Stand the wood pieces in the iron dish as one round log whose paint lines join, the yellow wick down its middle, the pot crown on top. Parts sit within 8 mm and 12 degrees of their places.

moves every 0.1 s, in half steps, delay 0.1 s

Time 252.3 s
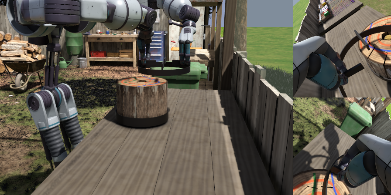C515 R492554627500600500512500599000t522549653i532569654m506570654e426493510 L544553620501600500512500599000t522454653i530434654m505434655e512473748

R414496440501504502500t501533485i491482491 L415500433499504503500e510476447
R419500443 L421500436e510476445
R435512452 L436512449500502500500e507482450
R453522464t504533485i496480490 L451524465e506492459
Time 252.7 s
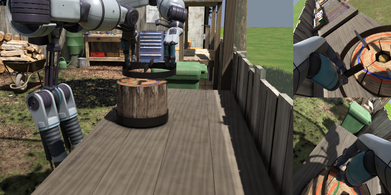C515 R474554614501600500516500599000t522548653i533568654m506569653e404493499 L526554605501600500515500599000t522454653i530434654m505434655e514467737

R475522479 L473522480e504500475
R491518493498500501500 L489520493e504506488
R498510501 L498510501e503504497
Le500502500
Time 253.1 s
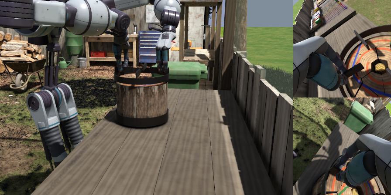C515 R467559608501600500516500599000t523548653i536567654m506568653e395495496 L518559599501600500516500599000t522454653i530434654m505434655e515466730

hold
R497494499
Ri493479490
hold
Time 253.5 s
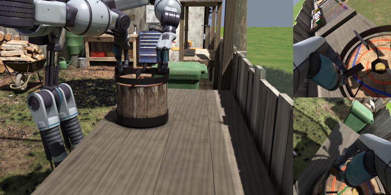C515 R467560609500600500516500599000t523548653i536567654m506568653e395495496 L518559599501600500516500599000t522454653i530434654m505434655e515467730

R503498501 L503498501
R501504502499500503500 L499506503498500501500
R499506503 L497508503
R499502503498500501500 L499502503499500503500
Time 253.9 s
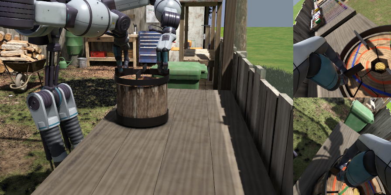C515 R467561608499600500516501599000t522548653i533568654m506569653e395495496 L519561599501600499516501599000t522454653i530434654m505434655e515468731

R501498502 L498498501
Rt505533485
hold
hold
